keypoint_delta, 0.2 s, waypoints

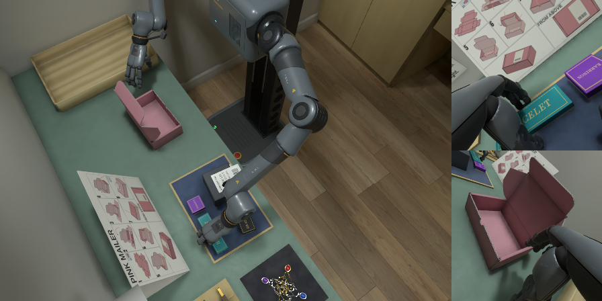R -359 1157 935, -2 100 -6, -34 -7 -94, 96, tips 17 -13 122, 29 105 124, 6 107 125, -18 107 121. L -59 1251 287, -1 100 0, 86 1 51, 59, tips 17 -9 123, 27 -84 124, 6 -84 124, -13 -40 66. Base. Camera 2063, -1 90 45, 100 1 0

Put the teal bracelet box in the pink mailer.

R500500500t500500500i500501500m500499500r500501500 L502498501495501497503501502t500500500i500500500m500500500r500500500 B500500500
